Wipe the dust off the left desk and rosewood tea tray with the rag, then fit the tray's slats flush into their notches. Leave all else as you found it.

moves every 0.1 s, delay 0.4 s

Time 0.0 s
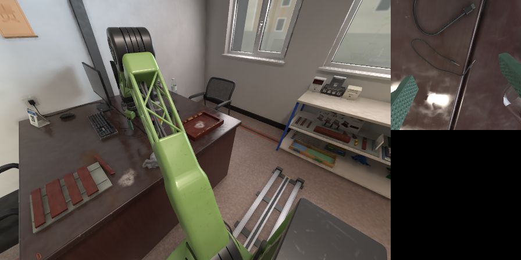C536 R392652473489598519528485595104e450520384

hold
R500499500
R500496500e500496500
R500492500e500491500
R500487500e500487501
R500484500e500483500
R500480500e500480500
R500476500e501478499
R500474500e501477498
R500476500e501478499
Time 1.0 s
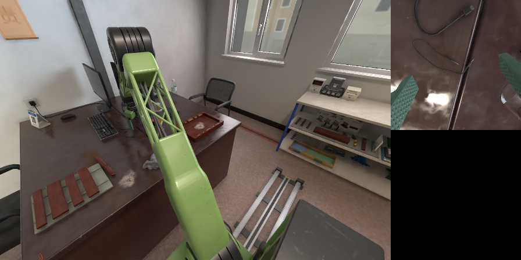C536 R392652473489598519528485595104e450520384

R500479500e500479500
R500480500e500479500
R500479500e500479500
R500479500e500479500
R500480500e500479500
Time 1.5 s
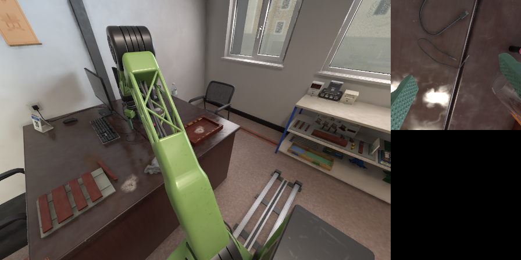C536 R392650473489598519528485595104e450520383

R500480500e500479500
R500480500e500479500
R500479500e500479500
R500479500e500479500
R500479500e500479500
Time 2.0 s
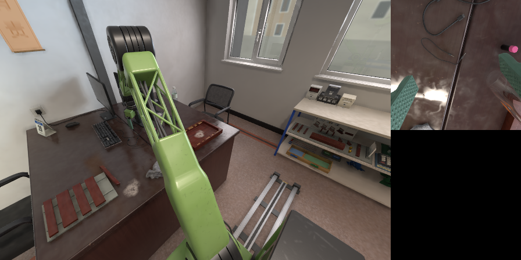C536 R392650473489598519528485595104e450519384

R500480500e500479500
R500479500e500479500
R500480500e500479500
R500479500e500479500
R500479500e500479500
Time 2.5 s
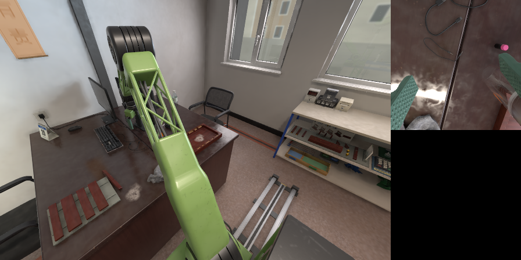C536 R392650473489598519528485595104e450519384

R500479500e500479500
R500479500e500479500
R500479500e500479500
R500479500e500479500
R500479500e500479500
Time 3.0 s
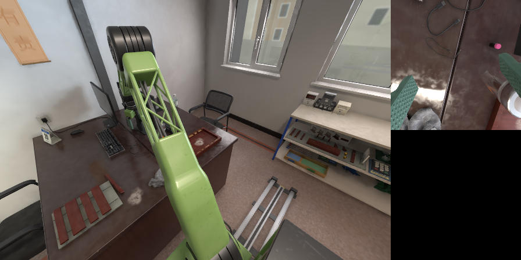C536 R392650473489598519528485595104e450520384

R500480500e500479500
R500479500e500479500
R500480500e500479500
R500482500e499480501
R500487500e499483502
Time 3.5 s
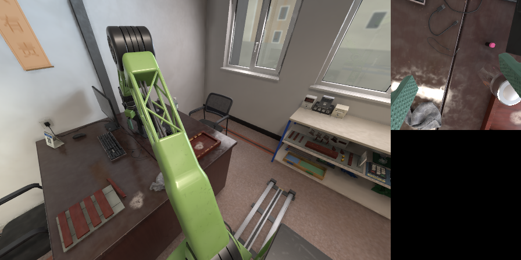C536 R392650473489598519528485595104e450520384

R500491500e499489501
Re500495500
hold
R500499500
hold
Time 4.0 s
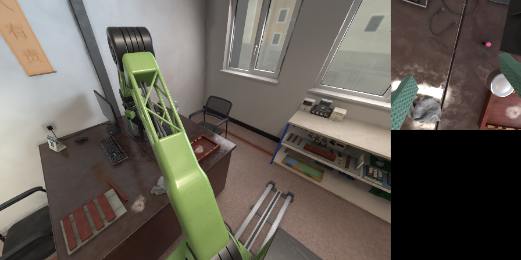C536 R392652473489598519528485595104e450521384

hold
hold
B500497500
B500490500
B500486500
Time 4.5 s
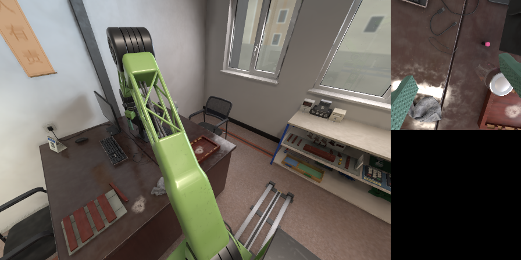C536 R392652473489598519528485595104e450520384

B500490500
hold
B500500500
B500499500
B500497500
B500495500
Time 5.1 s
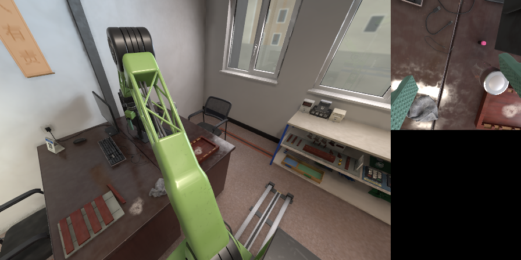C536 R392652473489598519528485595104e450520384

B500494500
B500494500
B500493500
B500492500
B500491500
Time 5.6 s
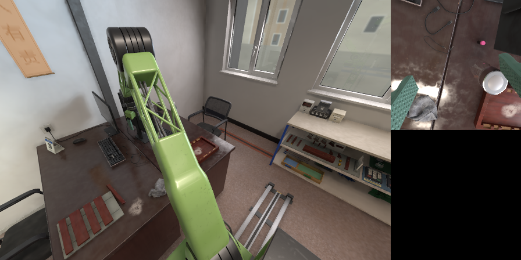C536 R392652473489598519528485595104e450520384

B500491500
B500491500
B500490500
B500489500
B500489500
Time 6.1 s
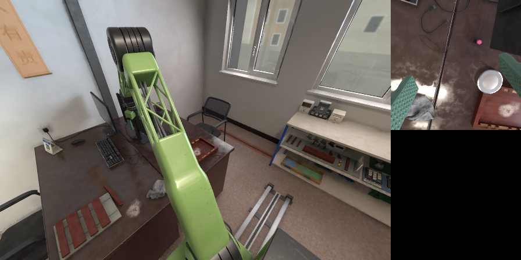C536 R392652473489598519528485595104e450520384

B500489500
B500489500
B500490500
B500490500
B500490500
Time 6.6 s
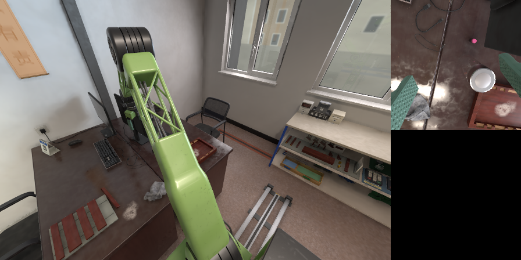C536 R392652473489598519528485595104e450520384

B500490500
B499490500
B499491500
B501492500
B501493500
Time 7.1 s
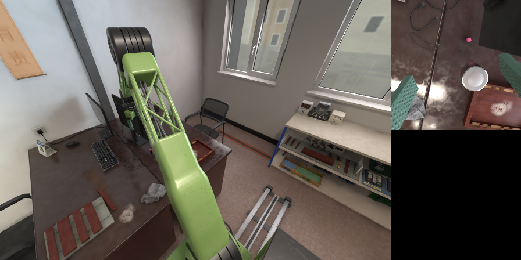C536 R392652473489598519528485595104e450520384

B499494500
B499494500
B500495500
B500496500
B500497500
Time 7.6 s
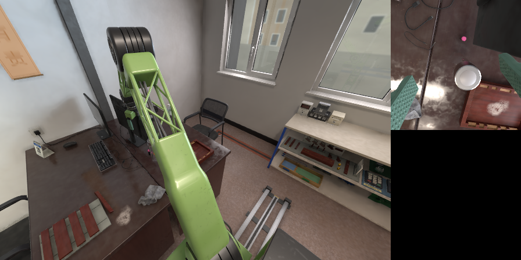C536 R392652473489598519528485595104e450520384

hold
hold
hold
hold
B500499500
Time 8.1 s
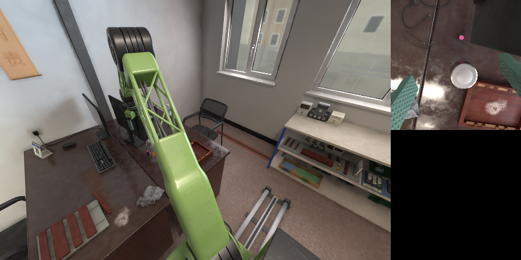C536 R392652473489598519528485595104e450520384

B500498500
B500497500
B500497500
B500497500
B500497500
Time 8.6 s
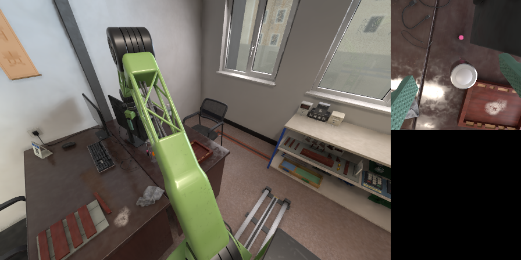C536 R392652473489598519528485595104e449520384

B500496500
B500496500
B500496500
B500496500
B500495500
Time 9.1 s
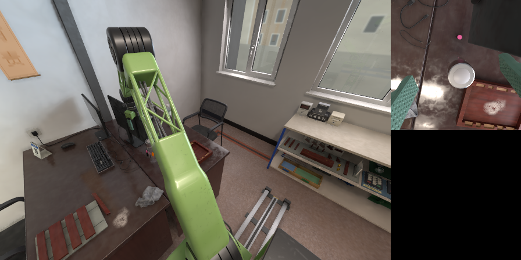C536 R392652473489598519528485595104e449520384

B500495500
B500495500
B500495500
B500494500
B500494500
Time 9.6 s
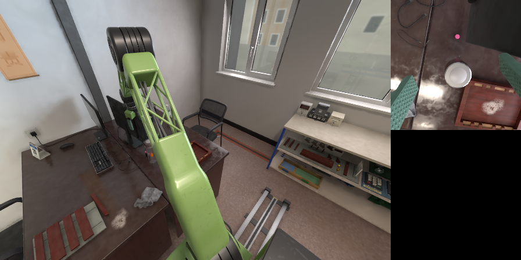C536 R392652473489598519528485595104e450520384

B500494500
B500495500
B500495500
B500495500
B500495500
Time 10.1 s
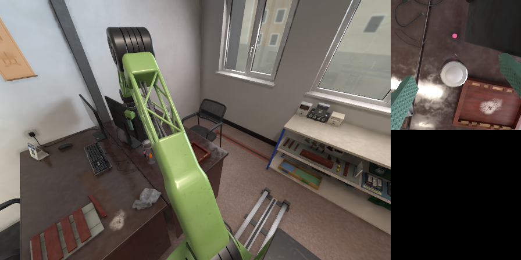C536 R392652473489598518528485595104e450520384

B500495500
B500495500
B500496500
B500496500
B500497500
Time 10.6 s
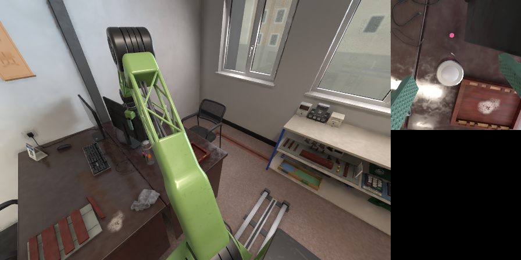C536 R392652473489598519528485595104e450520384

B500497500
B500497500
hold
B500498500
hold
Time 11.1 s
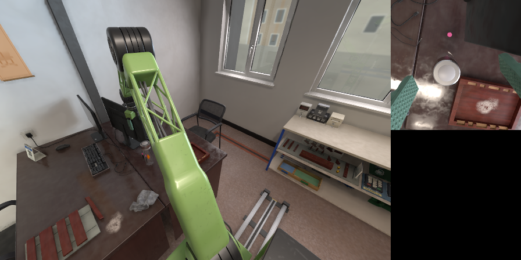C536 R392652473489598518528485595104e450520384

hold
hold
B500499506
B500499518
B500500529
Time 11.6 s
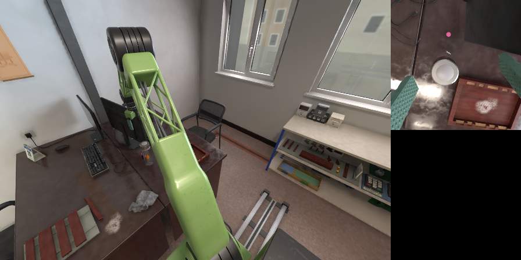C536 R392652473489598519528485595104e450520384

B500501529
B500500517
hold
hold
hold
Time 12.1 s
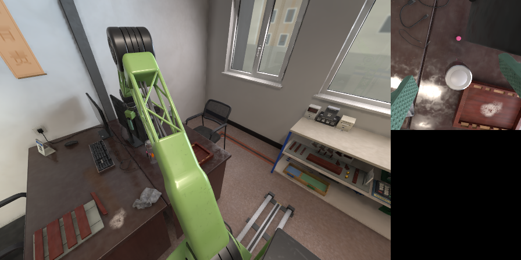C536 R393652473490598519529485595104e451520385

hold
R503508493501494499500
R505516484503486498500
R508525473504478498500
R510531466505473497500
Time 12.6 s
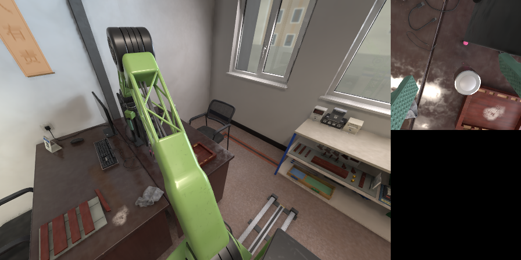C536 R392652473489598519528485595104e450520384

R512535464506470496500
R511535464507469495500
R512535463507470495500
R511534464507471495500
R510531468506474495500
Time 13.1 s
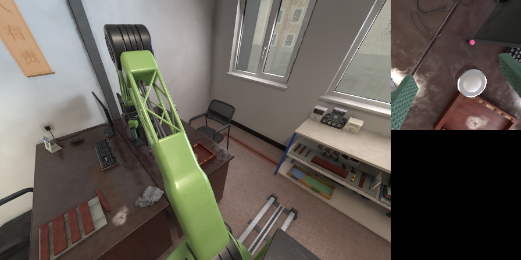C536 R398668457486596522481475595104e449519381

R509527472505477496500
R508526473504478496500
R509527472505477495500
R509529470506476495500
R510531467507474494500
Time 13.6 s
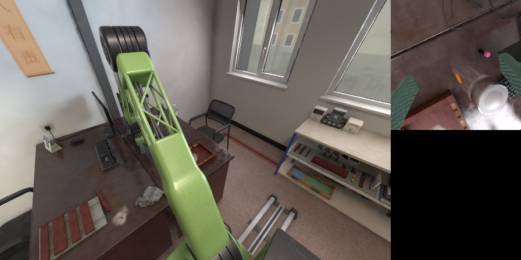C536 R403683441482595526440469574104e445520381

R511534464507472493500
R511535464507471493500
R512535464507470493500
R512535464508470493500
R511535463508471492500
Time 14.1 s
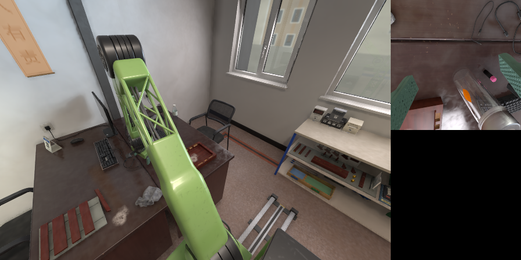C536 R408699424479594528411470534104e438528385

R511535463507471492500
R511535464507471492500
R512535465507471492500
R511534464507471492500
R510528470506475493500
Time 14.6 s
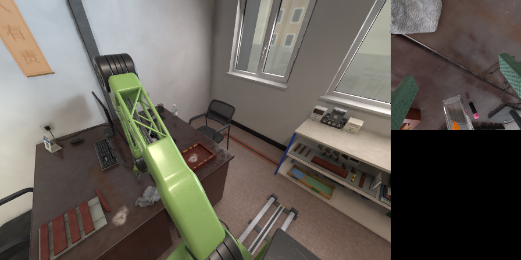C536 R415718404476593529404482477104e426544392

R507521478505482495500
R504511488503490498500
hold
R501500500
hold
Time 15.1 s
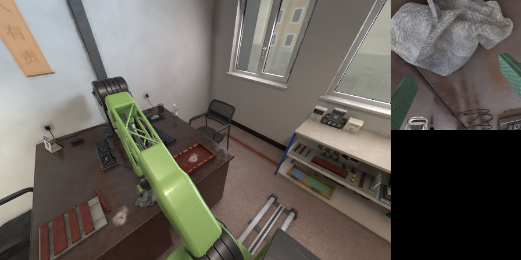C536 R421735387474592528426500433104e412566397

R500501500
R504504501
R509508501500501499500
R506514503
R500519504500501500500
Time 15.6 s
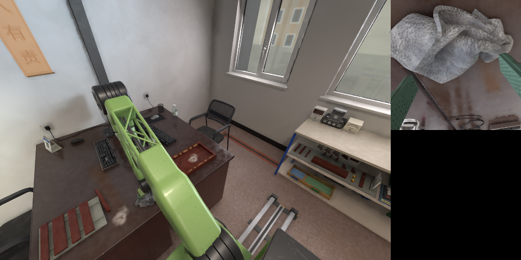C536 R421735387474592528427500432104e411568398

R496521505
R496520505
R498512503
R499505501
hold
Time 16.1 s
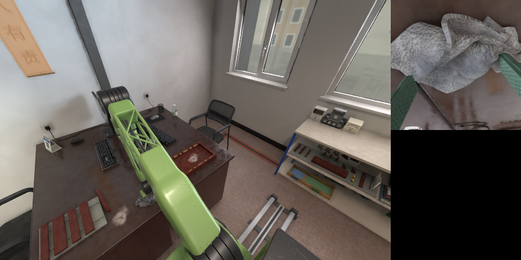C536 R422744389474592529426500433104e410577402

R500500500500500500490
R500500500500500500490
R500500500500500500490
R500500500500500500490
R500500500500500500490
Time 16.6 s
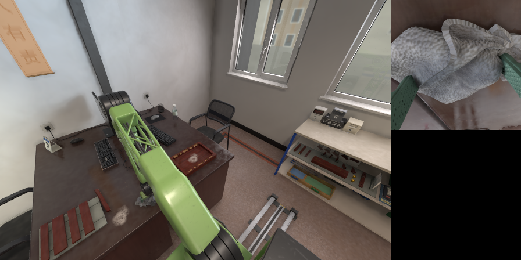C536 R422747389474592529426500433095e409581403

R500500500500500500490
R500500500500500500490
R500500500500500500490
R500500500500500500490
R500500500500500500490
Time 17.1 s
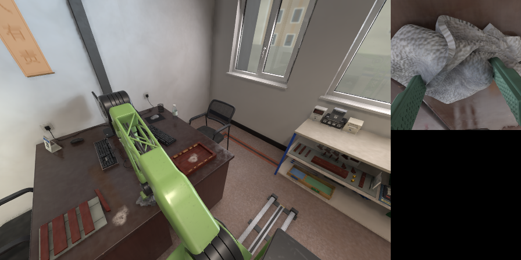C536 R422746389474592529426500433071e409581403

R500500500500500500490
R500500500500500500490
R500500500500500500490
R500500500500500500490
R500500500500500500490
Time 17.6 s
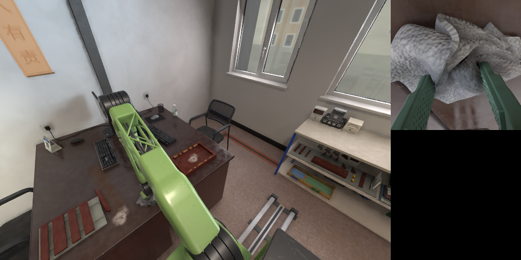C536 R422747389474592529426500433047e409581403

R500500500500500500490
R500500500500500500490
R500500500500500500490
R500500500500500500490
R500500500500500500493
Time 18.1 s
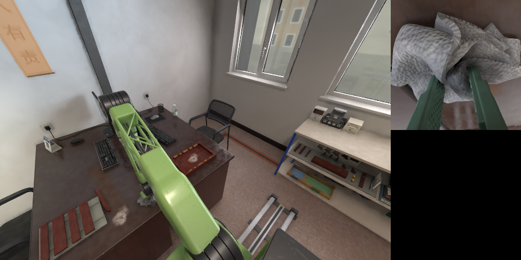C536 R422747389474592529426500433024e409581403

R500500500500500500495
hold
hold
hold
R500500500500500500490
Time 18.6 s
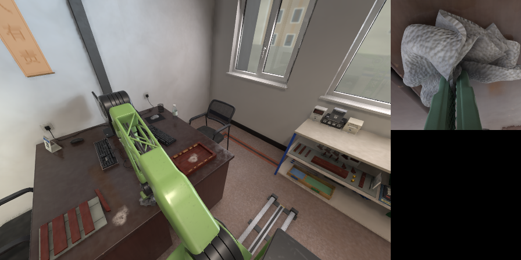C536 R422747389474592529426500433004e409581403

hold
R500499500
R500486500
R499469499
R493457495500498500500
R485455491500496500500
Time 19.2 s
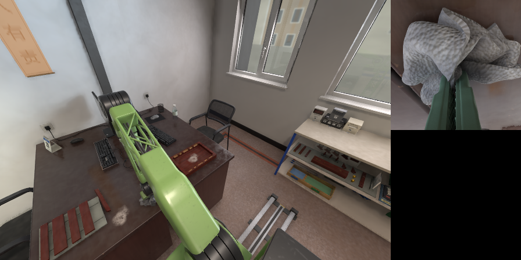C536 R422746389474592528426500433004e409581403

R472465484500494500500
R461478477500492500500
R453489473500490499500
R453492472500490500500
R454493472500490501500
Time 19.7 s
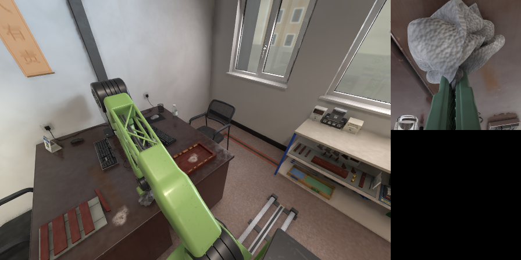C536 R415727385472592527429500429004e411557389

R454493473500490501500
R461494477500491500500
R471496483500493500500
R484498491
R494499497
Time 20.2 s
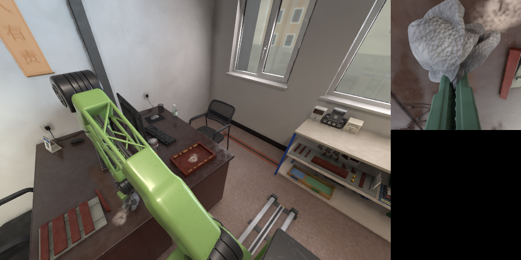C536 R393722371469592523442500419004e397549365

hold
R500500500500499500500
hold
hold
hold
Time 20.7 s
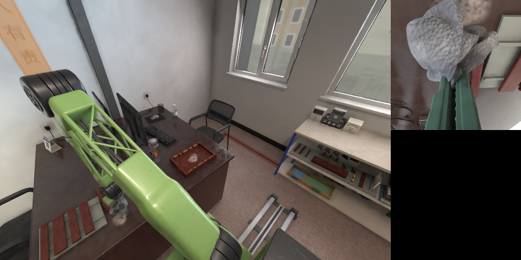C536 R382721365467592520448500414004e394547358

hold
R500517500
R500534500
R500546501
R500547500
R500544500
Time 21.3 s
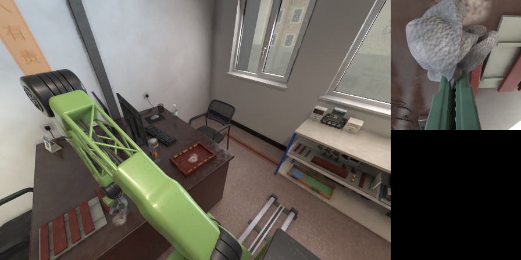C536 R382725365467592520449500414004e392550359

R500538500
R501529500
R498523501
R486514507
R475506510
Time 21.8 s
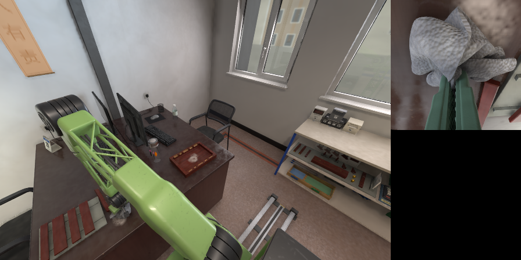C536 R382748365467592520449500414004e381575366

R475508496
R483507478
R495506465
R506505466
R523506478
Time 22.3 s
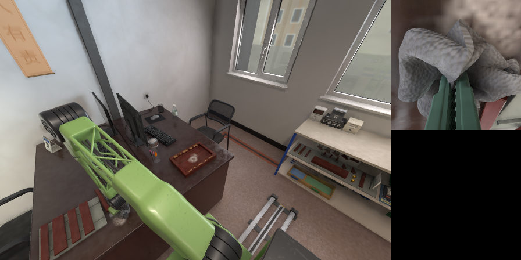C536 R374751365467592520449500414004e377580364

R535506495
R528506517
R510506534
R492506542
R480506538
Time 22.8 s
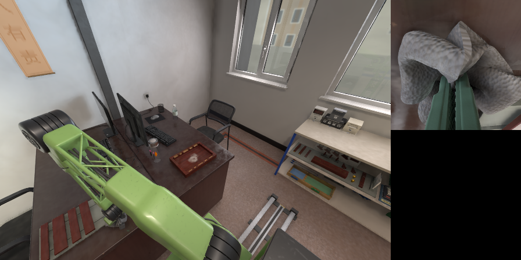C536 R382751355466592520449500414004e372583358

R469506514
R464506487
R472505466
R489506458
R514506462
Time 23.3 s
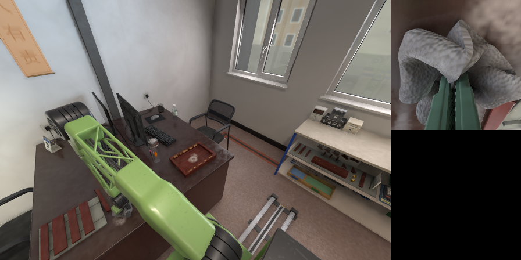C536 R376751368467592520449500414004e380580368

R533506473499500500500
R539506501
R532506527
R516506541
R497506542
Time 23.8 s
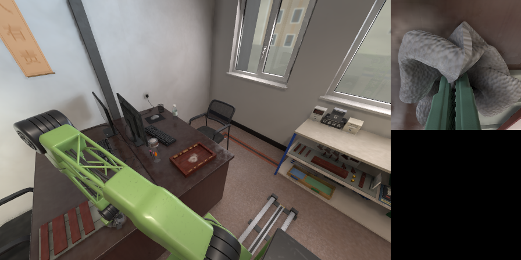C536 R380751352466592520449500414004e370582353

R474506535
R460506522
R462506493
R474505470
R487505472
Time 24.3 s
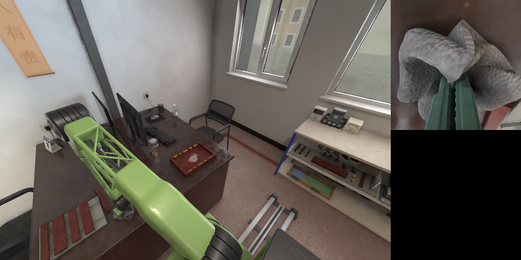C536 R381752368467592519449499414004e381580370

hold
hold
R499506499
hold
hold
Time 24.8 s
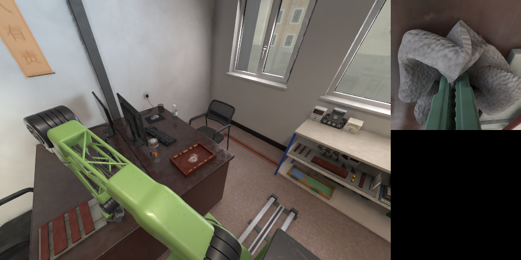C536 R370751361467592520449500414004e374579358

R507505481
R516505466
R532505471
R543505491
R534505519
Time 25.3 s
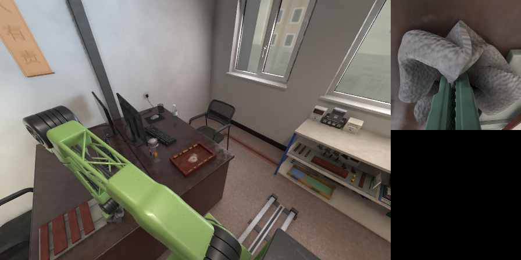C536 R371751358466592520449500414004e373580356

R514505539
R496505548
R482505543
R466505520
R458505494
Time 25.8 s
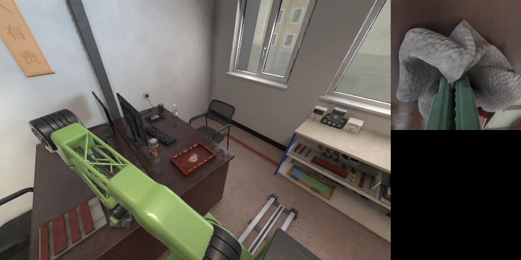C536 R386752362467592519449499414004e376583365

R467505471
R486505459
R511505458
R531505467
R539505494
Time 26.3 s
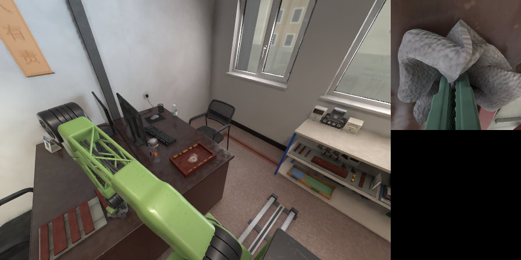C536 R371752362467592520449500414004e376579361

R536505522
R520505539
R500505543
R477505538
R462505527
